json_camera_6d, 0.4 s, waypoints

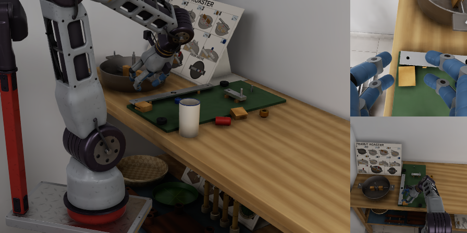R -93 -110 1696, -41 53 75, 77 -25 59, 44, tips 18 -30 147, 18 30 147, -18 30 147, -18 -30 146. Camera 656, 2 -92 -38
{"arm": {"position": [-0.093, -0.110, 1.696], "rotation": [-0.499, -0.813, 0.300, 0.766, -0.252, 0.592], "gripper": 0.044, "thumb": [0.018, -0.030, 0.147], "index": [0.018, 0.030, 0.147], "middle": [-0.018, 0.030, 0.147], "ring": [-0.018, -0.030, 0.146]}}

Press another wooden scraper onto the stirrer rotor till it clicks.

{"arm": {"position": [-0.091, -0.080, 1.703], "rotation": [-0.500, -0.810, 0.306, 0.766, -0.250, 0.593], "gripper": 0.045, "thumb": [0.018, -0.030, 0.147], "index": [0.018, 0.031, 0.146], "middle": [-0.018, 0.030, 0.147], "ring": [-0.018, -0.030, 0.146]}}
